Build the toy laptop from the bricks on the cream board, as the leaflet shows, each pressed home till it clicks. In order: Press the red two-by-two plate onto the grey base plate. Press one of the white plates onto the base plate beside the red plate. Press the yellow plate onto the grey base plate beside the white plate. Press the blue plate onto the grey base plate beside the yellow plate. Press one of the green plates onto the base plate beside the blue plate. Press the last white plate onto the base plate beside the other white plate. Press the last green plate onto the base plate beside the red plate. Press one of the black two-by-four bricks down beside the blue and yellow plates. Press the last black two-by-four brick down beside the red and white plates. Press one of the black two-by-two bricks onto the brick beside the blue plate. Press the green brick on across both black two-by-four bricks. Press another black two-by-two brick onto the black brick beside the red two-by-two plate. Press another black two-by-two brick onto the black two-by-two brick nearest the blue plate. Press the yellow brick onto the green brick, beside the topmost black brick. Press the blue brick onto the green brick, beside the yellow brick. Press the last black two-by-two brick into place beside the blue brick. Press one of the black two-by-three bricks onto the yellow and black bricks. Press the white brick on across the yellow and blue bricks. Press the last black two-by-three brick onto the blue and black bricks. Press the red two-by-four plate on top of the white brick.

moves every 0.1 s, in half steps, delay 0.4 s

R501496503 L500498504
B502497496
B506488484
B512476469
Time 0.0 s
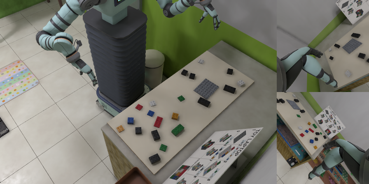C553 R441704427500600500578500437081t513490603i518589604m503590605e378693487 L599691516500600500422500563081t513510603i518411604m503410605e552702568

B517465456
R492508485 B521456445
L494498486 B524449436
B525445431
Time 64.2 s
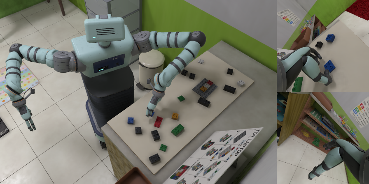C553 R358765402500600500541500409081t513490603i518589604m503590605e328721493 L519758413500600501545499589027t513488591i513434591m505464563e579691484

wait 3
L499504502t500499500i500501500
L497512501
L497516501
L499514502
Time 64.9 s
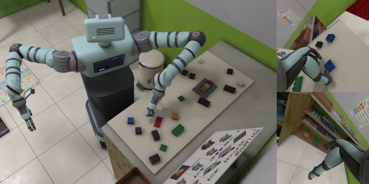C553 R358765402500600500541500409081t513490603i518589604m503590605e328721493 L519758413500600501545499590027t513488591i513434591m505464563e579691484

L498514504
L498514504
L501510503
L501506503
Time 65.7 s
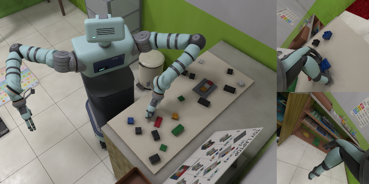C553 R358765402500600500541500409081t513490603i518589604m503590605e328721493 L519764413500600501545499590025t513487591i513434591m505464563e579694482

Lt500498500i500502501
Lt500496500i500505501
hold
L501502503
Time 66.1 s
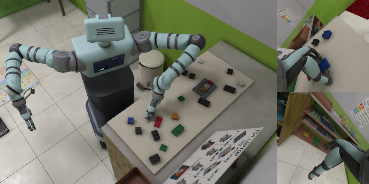C553 R358765402500600500541500409081t513490603i518589604m503590605e328721493 L519764413500600500545500590025t513487590i513434591m505464563e579694482

Li500504501
Li500504501
Lt501498500i501504501
Lt501497500i501504501
Lt500499500i500501500
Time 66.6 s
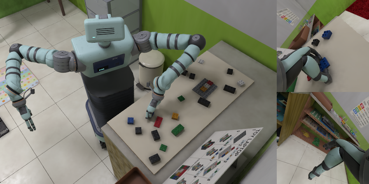C553 R358765402500600500541500409081t513490603i518589604m503590605e328721493 L519764413500600500545500589020t513483590i514438591m505464563e579694482

Lt500499499i500502499m500500498
Lm500500497
Lt500498500i500503500
Lm500500497
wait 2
L501496503m500500498
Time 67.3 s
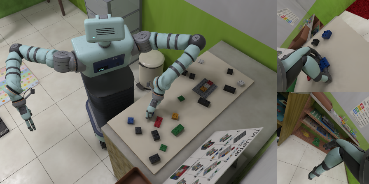C553 R358765402500600500541500409081t513490603i518589604m503590605e328721493 L519764413500600500545500589017t514482590i514441590m505464560e579694482

L501490503
L501484503
L501480503t500497499i500503499
L499480502
L499480502
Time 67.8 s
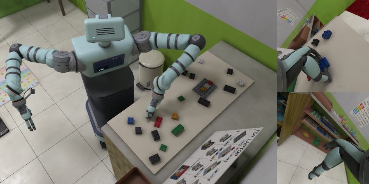C553 R358765402500600500541500409081t513490603i518589604m503590605e328721493 L519764413500600501545499590017t514481591i514441591m505464558e579694482

L501478503
L501480503
L501488503
hold
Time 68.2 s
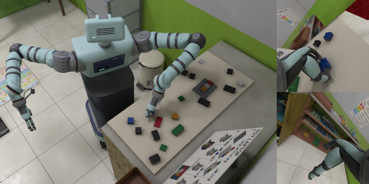C553 R358765402500600500541500409081t513490603i518589604m503590605e328721493 L519761413500600501545499589016t514481591i514441591m505464557e579693483

hold
L513490505500496500500
L528484510502488501500
L550486517504476502500
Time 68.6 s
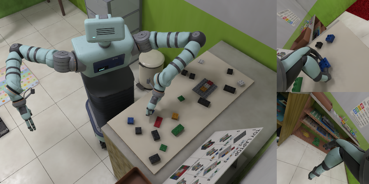C553 R358765402500600500541500409081t513490603i518589604m503590605e328721493 L519758413500600501545499589016t514481591i514441591m505464557e579691484

L571490524504468500500
L583494530504464500500
L591496534506462501500
L591498537505460503500
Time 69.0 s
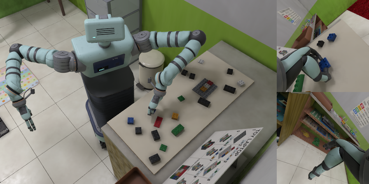C553 R358765402500600500541500409081t513490603i518589604m503590605e328721493 L522756414500600501541499591016t514481591i514441591m505464557e580690487

L590498539505462503500
L591496541506462501500
L589496542506462501500
L587496546504462502500
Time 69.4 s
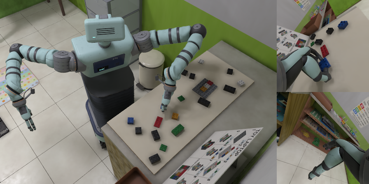C553 R358765402500600500541500409081t513490603i518589604m503590605e328721493 L539755420498600505515496599016t514481591i514441591m505464557e583691501

L588498548503462504500
L585498549504462505500
L584496551505462503500
L579498551504462502500
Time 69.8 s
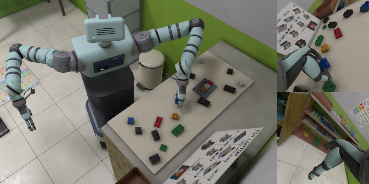C553 R358765402500600500541500409081t513490603i518589604m503590605e328721493 L559755429494600507486492599016t514481591i514441591m505464557e583693517

L571502549503462504500
L557508542503462504500e493510526
L544512532503464504500
L528514519501474503500
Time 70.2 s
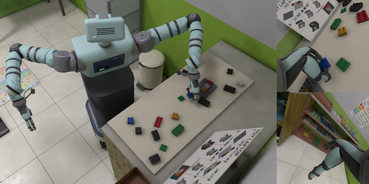C553 R358765402500600500541500409081t513490603i518589604m503590605e328721493 L578755439488599507459488590016t514481591i514441591m505464557e580694530

L514514512502484501500
L503508506
L499502502500498500500
hold
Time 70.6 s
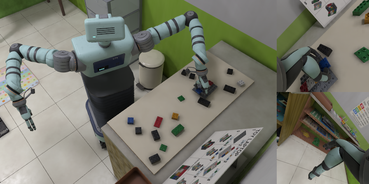C553 R358765402500600500541500409081t513490603i518589604m503590605e328721493 L591757448483598505435485575016t514481591i514441591m505464557e578696537

hold
hold
L499496502
hold
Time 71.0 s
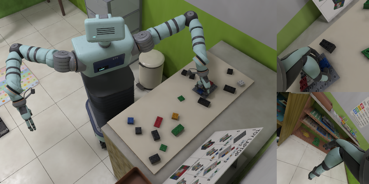C553 R358765402500600500541500409081t513490603i518589604m503590605e328721493 L593760449482598504430484570016t514481591i514441591m505464557e578696537

L497496501
L497496501
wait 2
L501500503501498498500
L503502504
L501502503499500497500
L499502502
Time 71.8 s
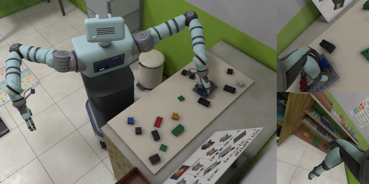C553 R358765402500600500541500409081t513490603i518589604m503590605e328721493 L592759449482598504430484570016t514481591i514441591m505464557e578696537

L501502503
hold
L502500501
hold
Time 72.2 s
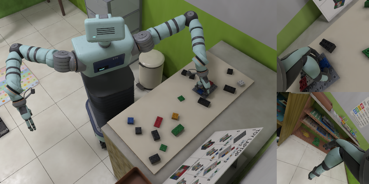C553 R358765402500600500541500409081t513490603i518589604m503590605e328721493 L593760450483599504430485569016t514481591i514441591m505464557e578696537

L499500502
L498502504
hold
L499500502
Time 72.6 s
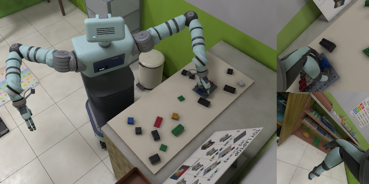C553 R358765402500600500541500409081t513490603i518589604m503590605e328721493 L593761450483599504430485569016t514481591i514441591m505464557e578696537

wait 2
L499498502t500499500i500502500
Lt499500500i500501500
Lt500501500i500499500
L499496502t500502500i500498500
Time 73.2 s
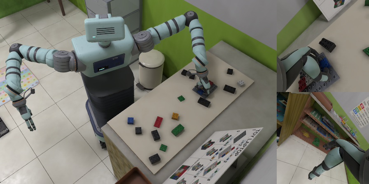C553 R358765402500600500541500409081t513490603i518589604m503590605e328721493 L593761450483599504430486569016t514481591i514441591m505464557e578696537

L499490502498500490500t500502500
L498484504496502482500t501497500i500500501m500500506
L498482504495504479500t501495500i500500501
L498484504495504479500
L499488502496502486500t501496500i500499500
Lt500498500
Lt500498500
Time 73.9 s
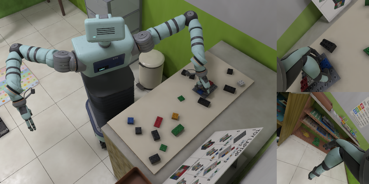C553 R358765402500600500541500409081t513490603i518589604m503590605e328721493 L593760450490599503429491570018t514483591i514440591m505464558e577696538

Lt500498500
hold
Lt500498500
hold
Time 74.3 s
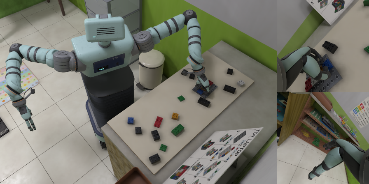C553 R358765402500600500541500409081t513490603i518589604m503590605e328721493 L593758450500600500430500571013t515477591i514439592m505464563e577696540

hold
Lt500499500
hold
Lt500502499i500503499
Lt500495497i501509497m500500498
Lt500499500i500505500m499500500
Li500504501m499500500
L499500502t500501501i500503501m500500501
L499502502t500500501i501504500
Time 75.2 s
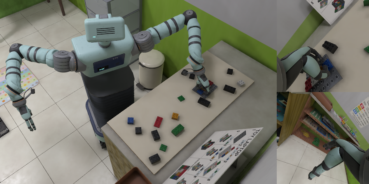C553 R358765402500600500541500409081t513490603i518589604m503590605e328721493 L594758450500600500430500571010t515474591i514440591m505464563e577696540

L499504502t500498500i501505500
L501506503i501505500
L501508503t500497500i500504501
L499512502t500497500i500504501
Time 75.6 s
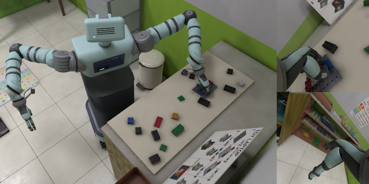C553 R358765402500600500541500409081t513490603i518589604m503590605e328721493 L594758450500600500430500571006t515473590i515446591m505464562e577696539

L499518502i500504501
L501522503t499497500i500504501
L499524502
L499528502t499498501i500503500
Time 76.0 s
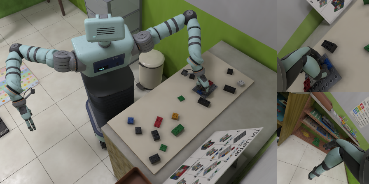C553 R358765402500600500541500409081t513490603i518589604m503590605e328721493 L594760450500600500430500571001t515471590i516452591m505464562e577696539

L498530504i500503501
L500526504504500502500t499498502
L500508504
L500490504t499506502i499494502
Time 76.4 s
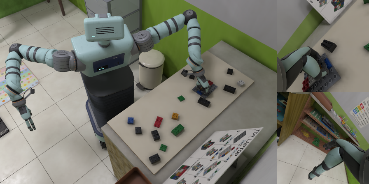C553 R357765402500600500541500409081t513490603i518589604m503590605e328721492 L594761450501600499430501571000t515468589i516455591m505464562e577696538

L501480503t499512502i498485502
L499480502t499513501i497481500
L498486504t500510501i499489500
L498492504t500505500i500497500
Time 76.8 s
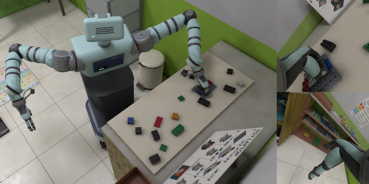C553 R357765402500600500541500409081t513490603i518589604m503590605e328721492 L593761450500600500430500571000t515466590i516457590m505464562e577696538

Lt500502499i500501500
hold
hold
hold
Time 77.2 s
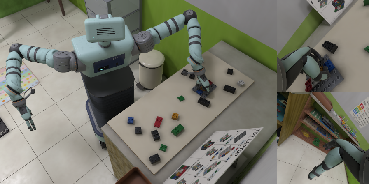C553 R358765402500600500541500409081t513490603i518589604m503590605e328721493 L594758450500600500430500571015t514479591i514439591m505464562e577696539

L491486491500498500500t499506500i499495500
L483476477t499508501i499493500
L467480455500494500500t499507500
L453486435500490500500
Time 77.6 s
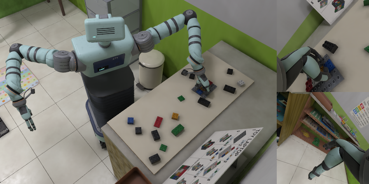C553 R358765402500600500541500409081t513490603i518589604m503590605e328721493 L594758450500600500430500571016t514480590i514440592m505464562e577696540

L444492421500490500500
L439496414500490500500
L439498414498490499500e509484380
L438498415498490499500
